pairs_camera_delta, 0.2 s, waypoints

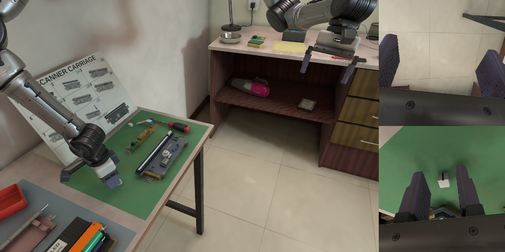R -247 169 774, 15 74 65, -62 -44 64, 33. L 367 -144 670, -21 90 38, -84 -36 40, 94. Base. Camera 621, -4 -80 -60

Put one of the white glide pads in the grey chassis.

R: position x=+1 y=+13 z=+10 rotation rx=+0.0 ry=+0.0 rz=+0.1 | L: position x=+0 y=+0 z=+0 | base forward=+0 left=+0 turn_left=+0.0
